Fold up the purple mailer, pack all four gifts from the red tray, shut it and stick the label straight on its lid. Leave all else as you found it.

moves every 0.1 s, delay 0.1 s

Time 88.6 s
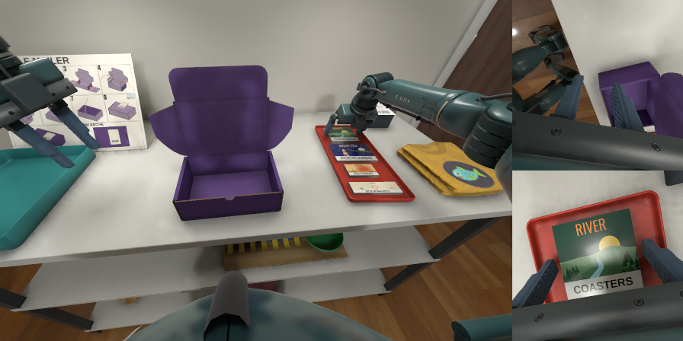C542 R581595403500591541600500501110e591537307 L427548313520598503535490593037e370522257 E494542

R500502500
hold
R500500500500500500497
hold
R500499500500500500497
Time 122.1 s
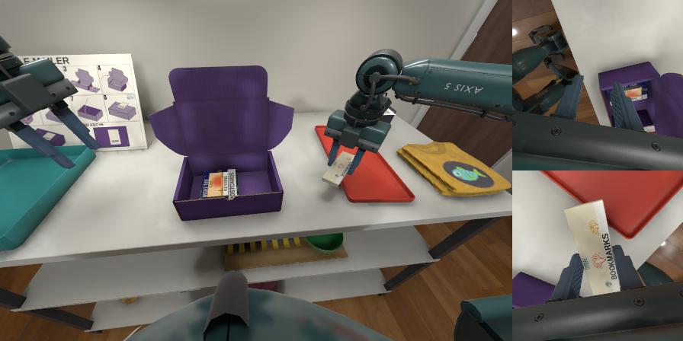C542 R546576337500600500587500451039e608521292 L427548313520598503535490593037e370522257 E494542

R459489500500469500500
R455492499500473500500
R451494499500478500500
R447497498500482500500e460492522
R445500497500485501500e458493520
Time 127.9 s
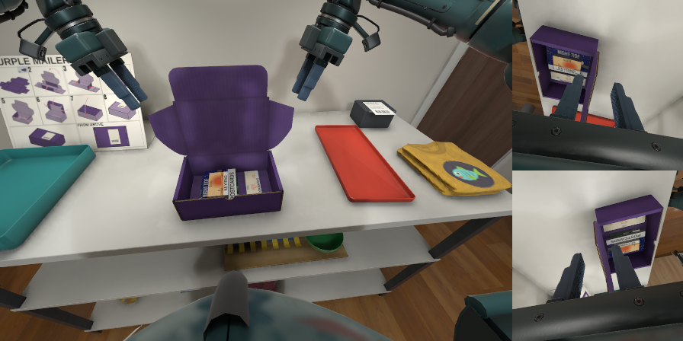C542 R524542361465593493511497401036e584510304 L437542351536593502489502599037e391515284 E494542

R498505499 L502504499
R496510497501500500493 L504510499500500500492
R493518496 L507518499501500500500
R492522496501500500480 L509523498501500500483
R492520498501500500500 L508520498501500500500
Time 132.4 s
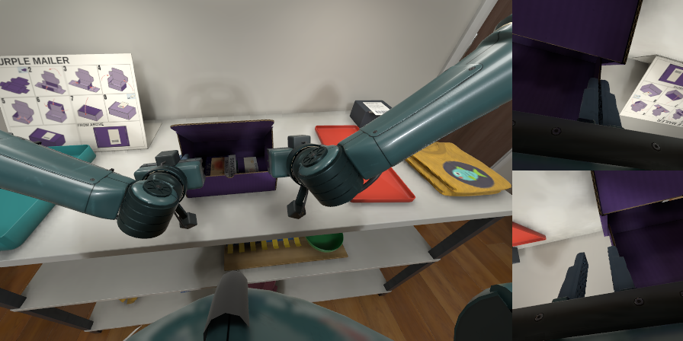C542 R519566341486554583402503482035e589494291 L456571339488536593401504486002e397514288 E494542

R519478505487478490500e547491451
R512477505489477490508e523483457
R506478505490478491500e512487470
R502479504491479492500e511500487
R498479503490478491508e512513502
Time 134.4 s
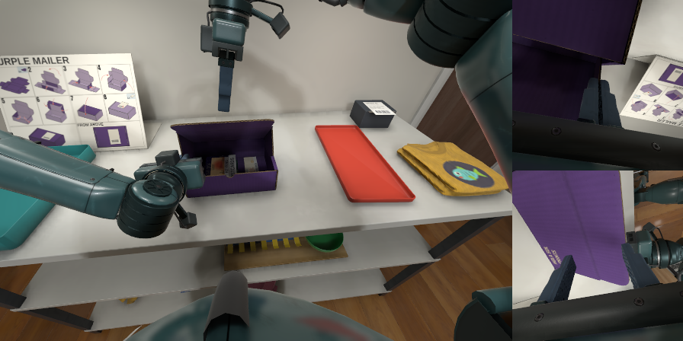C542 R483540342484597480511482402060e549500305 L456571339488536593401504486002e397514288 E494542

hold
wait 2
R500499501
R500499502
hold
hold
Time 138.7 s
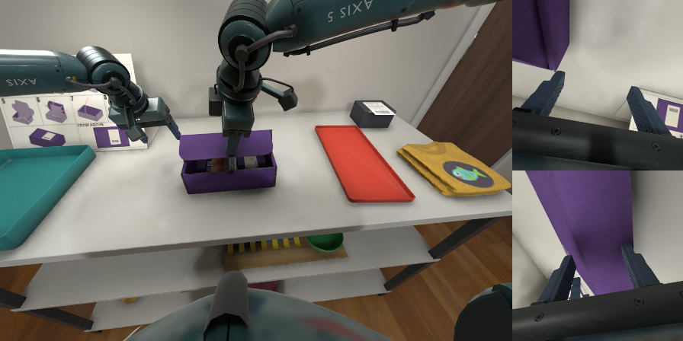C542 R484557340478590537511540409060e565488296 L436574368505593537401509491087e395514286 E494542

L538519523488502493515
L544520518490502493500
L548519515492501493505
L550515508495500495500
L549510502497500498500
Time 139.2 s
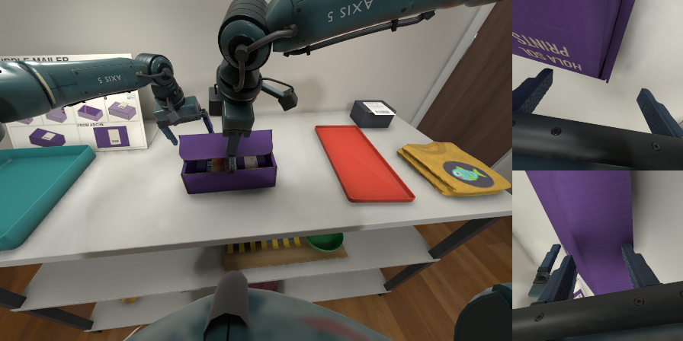C542 R484557340478590537511539409060e565488296 L457584377518597518402520491110e417524301 E494542

L541506496e524499506
L529504493
L517502491
L510502492
R499502503
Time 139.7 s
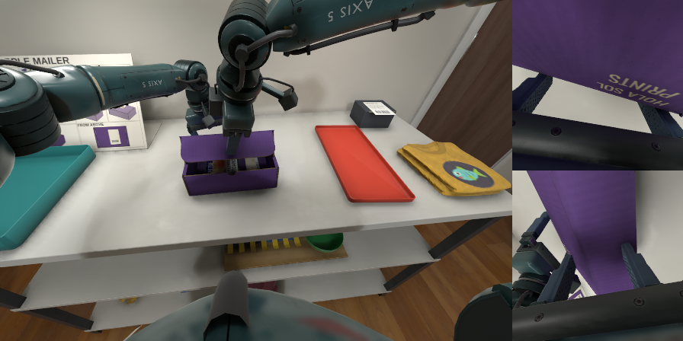C542 R484557340478591536511539409061e565488296 L473585375519597516402520491110e424523303 E494542

R499504504
R499508506 L500502497
R499511508
R499513510497500500500
R498512511493500499500
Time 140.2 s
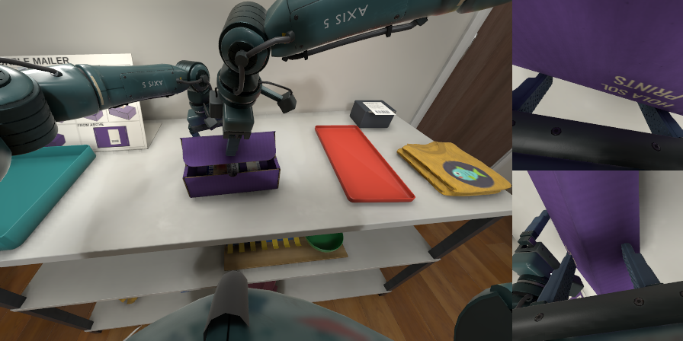C542 R484561342478591535511537408061e564491299 L474585375519597516403520491110e424523303 E494542

R498512511490500499500
R498511510490499499500
R498509508492499499500
R499507506494500499500
R499504504
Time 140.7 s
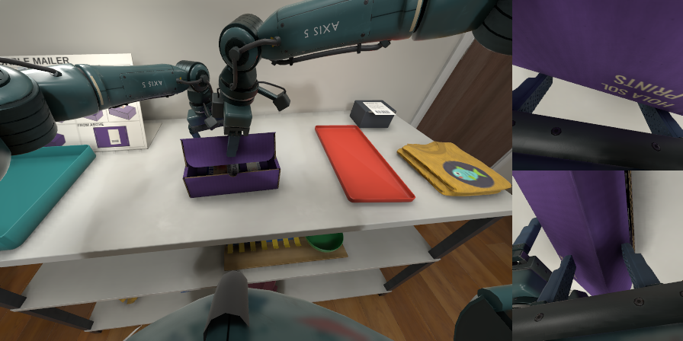C542 R484565346480596520512523403061e561498304 L474585374519597516403520491110e423523302 E494542

hold
hold
R501503501502500501500
R502506501503499501500
R504509501505499501500
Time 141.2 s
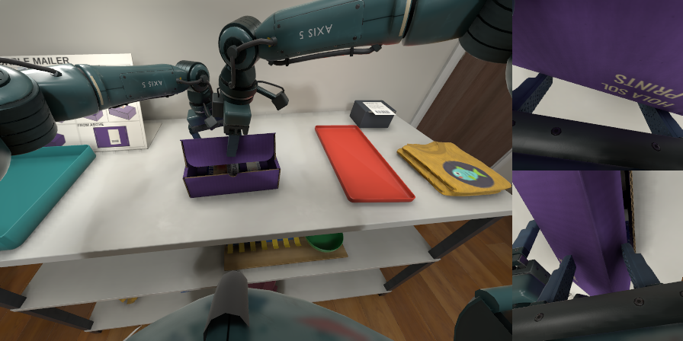C542 R484566346480596519512522403061e562498304 L474585374519597516403520491110e423523302 E494542

R505510500506499501500
R504510498506499501500
R503510497505499500497
R502510496504500500508
R502509496502500500500
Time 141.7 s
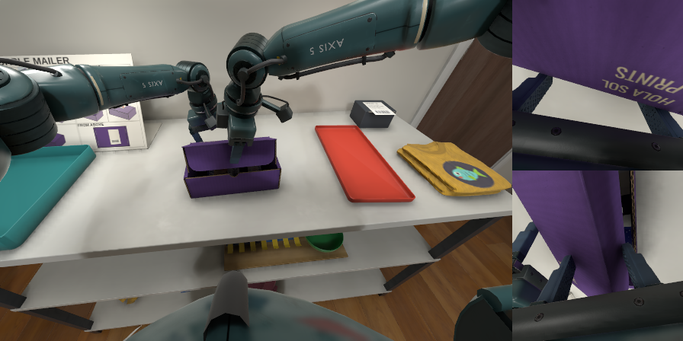C542 R485570345478594528514531406059e564497303 L474586374519597516403521490110e423523302 E494542

R502508495499500500500
R502507494497500499509
R501506492493500499500
R501505491491500498509
R501506489488500498500
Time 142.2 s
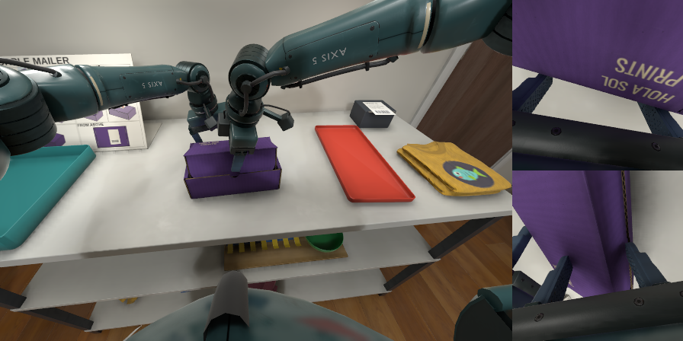C542 R486572342479595524514527405074e564498304 L474586374519597516403520491110e423523302 E494542

R501509490487500498500 L500500501
R501510493488500498500e496510506
R501511495491500498500
R500511496495500499500
R500511497
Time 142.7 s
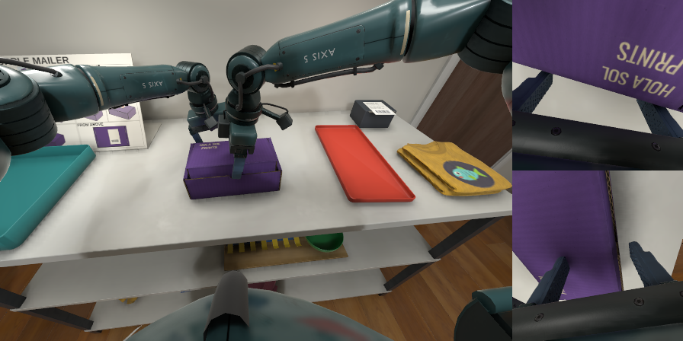C542 R486576339481598508514510402078e563502306 L474586374519597516402520491110e423523302 E494542

R500511498
R500511498
R500509498
R500507499
hold
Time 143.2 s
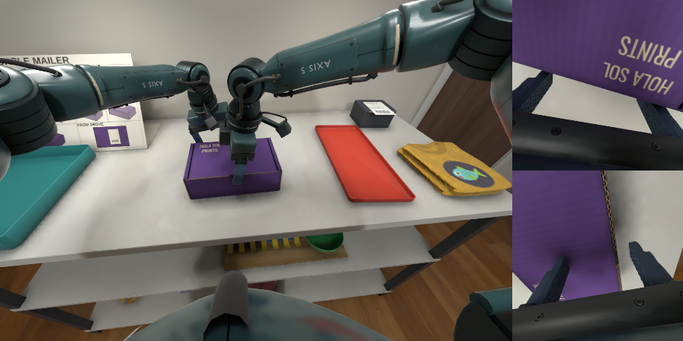C542 R486580338481598507514510401078e563503307 L474586374519597516402520491110e423523302 E494542

hold
hold
R500498499 L500497505500499500500
R500491499 L500492510500499500489
R501479500499500500503 L496481510500499500500
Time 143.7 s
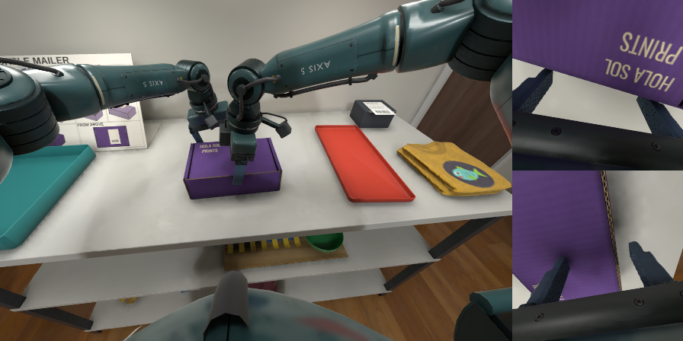C542 R486579338482598507514510401078e563503307 L474584376519597516403520490108e425523303 E494542

R504471502500500500497 L491472506500499500476
R515472507502501500500 L485465502500500500500
R527478513504501500489 L482465499500503501474
R541486521507502499500e530491488 L480469494500509502500
R550491526509503498490 L480476489500515503467
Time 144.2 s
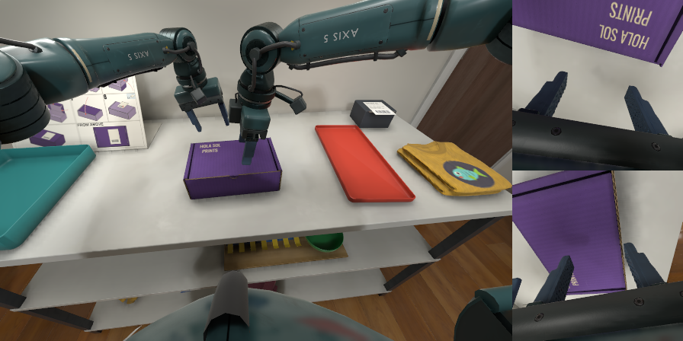C542 R497567343482598513512515402066e572499302 L466568377518597515402519495066e423517301 E494542

R556494529510503498500 L478484483500522504500
R558495530510503499490 L477490480500527505462
R558496531511503499500e537504484 L476492479500529506500
R558495531511503499491e534504483 L476493478500530506468
R557495529511503498500e534510484 L476494477500531506500
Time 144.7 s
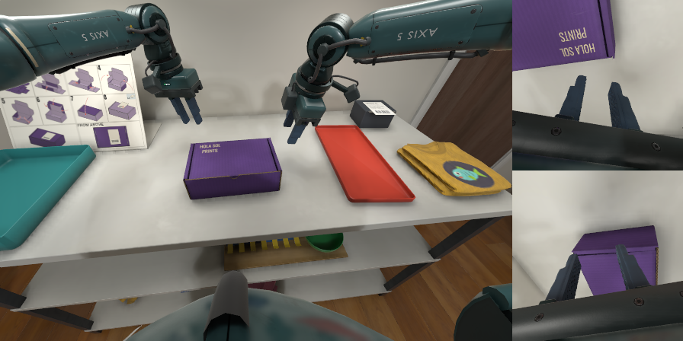C542 R527564359485594532508533406038e592500294 L454562367515598509409510541021e411513296 E494542

R558495530511503498493e534519487 L476496477500531506479
R558496530510503498500 L476500478500530506500
R558497530510504499500 L476503479500530507500
R557499530511504499500e526523487 L475504479500530507500
R557501529511503498500 L476505478500530506500
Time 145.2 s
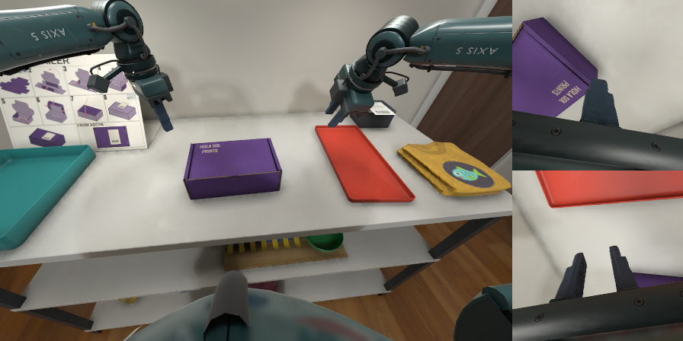C542 R560562375491585551503552414031e608510287 L440562354506600503448500586000e399513289 E494542

R559502530510503498500 L476506478499530506500
R558501530511503499500 L477505480499528506500e482499485
R559502530511503499500 L482504485500522504500
R558503529511503498500 L489503490500515503500
R558503530511504498500 L494502495
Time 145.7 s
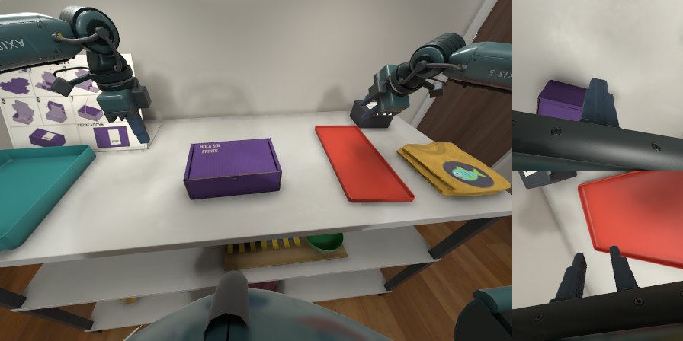C542 R588563389495576565501565424031e616520282 L431564347500600503484497599000e390514282 E494542

R557503529511504499500
R557502529510503499500 L500500500500500500500
R554502528510503499500e496509508
R542501522508502499500e495508509
R528500515506502499500
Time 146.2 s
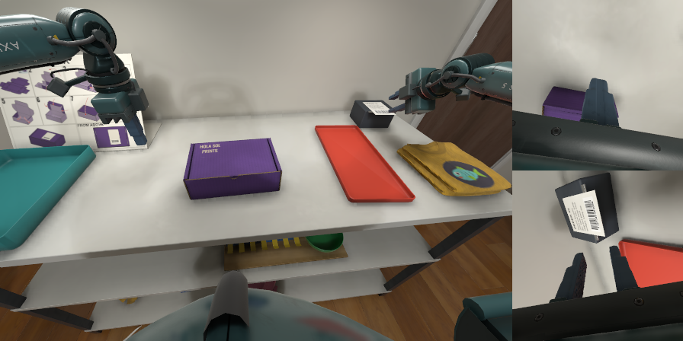C542 R616565402501564577499577436031e615526285 L431564346499600502486497599000e390514282 E494542

R514499508
hold
hold
hold
hold
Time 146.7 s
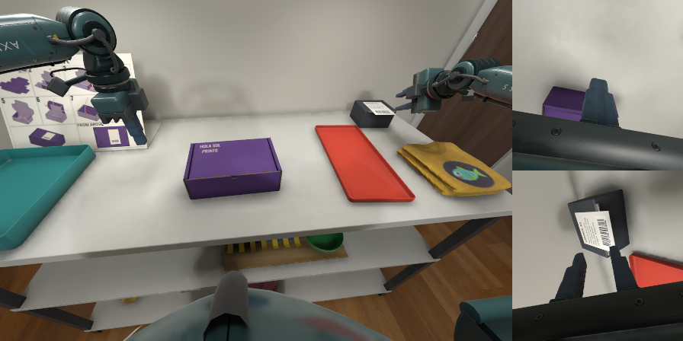C542 R620565404502562579499579438031e615527286 L431564346500600502486498599000e390513282 E494542

hold
hold
R499501500
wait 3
R500506501503500500500
R501514502507499500500
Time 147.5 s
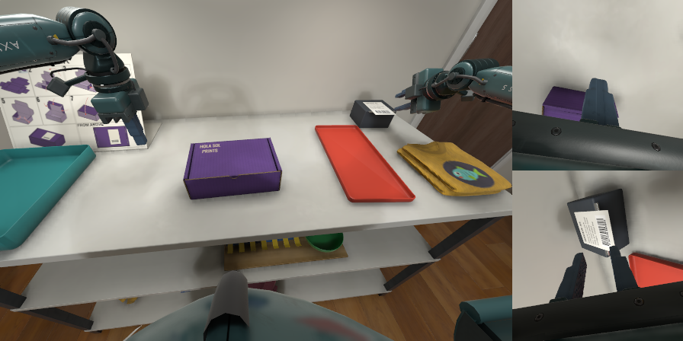C542 R620565404502561579499579439031e615527286 L431564346500600502486498599000e390513282 E494542

R503524504511499500500
R504529507513499500497
R502525511511499500500
R502517515508499500500
R500509519505500500500
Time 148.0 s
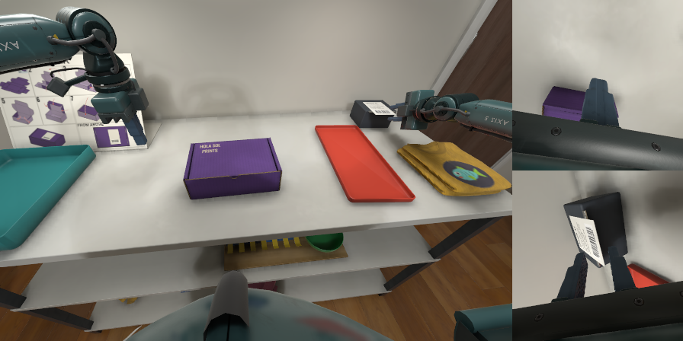C542 R621577408501546589500589454028e615536286 L431564346500600502486498599000e390513282 E494542

R500507519
R500505516501500500500
R501504510501500500500
R500502505501500500497
hold
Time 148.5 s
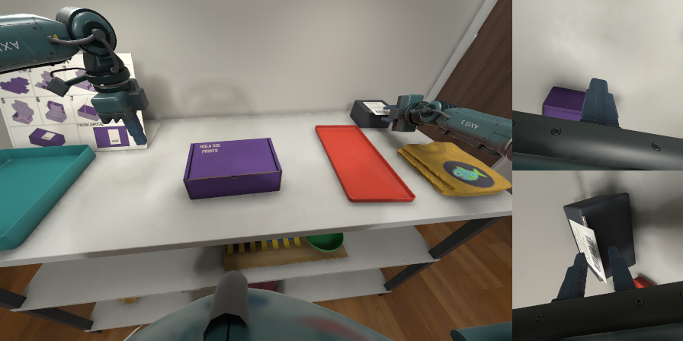C542 R621580416500542591500591458027e610542293 L431564346500600502486498599000e390513282 E494542

hold
R501499500500500500497
hold
R500499500500500500490
R500499500
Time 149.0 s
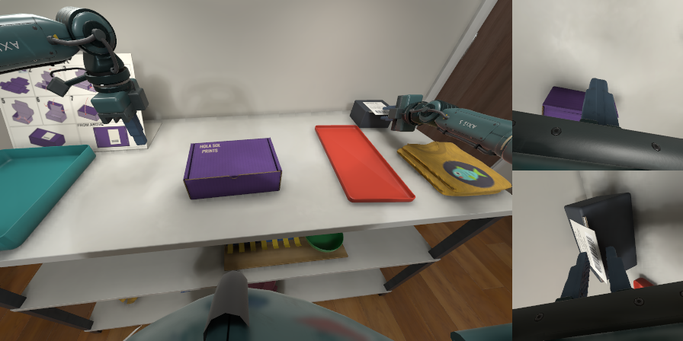C542 R621579416500542591500591458018e610542293 L431564346500600502486498599000e390513282 E494542

R500497500500500500493
R500497500
R500497500
hold
hold
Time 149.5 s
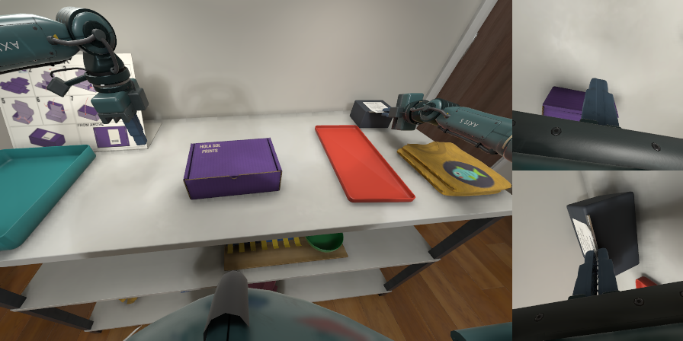C542 R621578416500542591500591458004e610542293 L431564346500600502486498599000e390513282 E494542

R500500499500500500495
hold
R500504498
hold
hold
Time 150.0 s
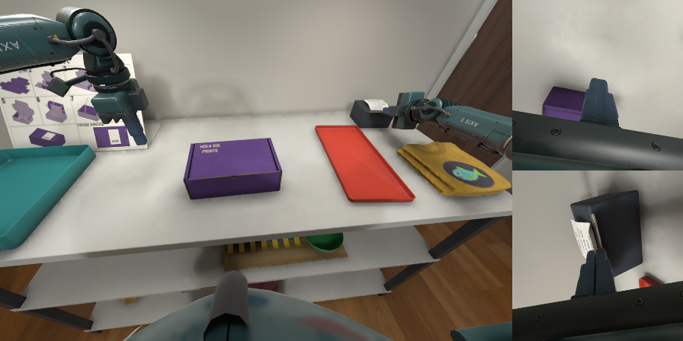C542 R621577416501541591500591459000e610542293 L431564346500600502486497599000e390514282 E494542

hold
R500500498
R500494498
R500484497
R500474497
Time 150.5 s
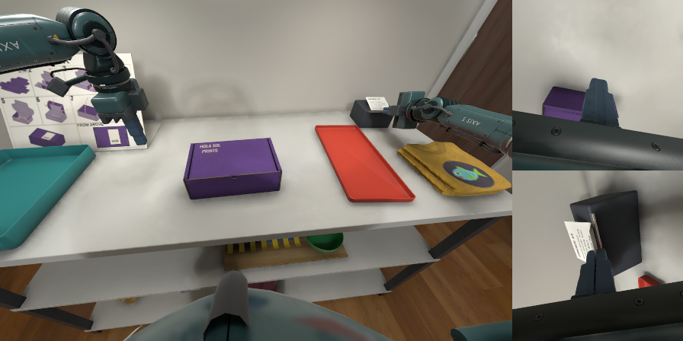C542 R621575415500542591500591458000e611539292 L431564346500600502486498599000e390513282 E494542

R498468494
R495466492
R485472489e508474487
R474479485
R462488481500499501500
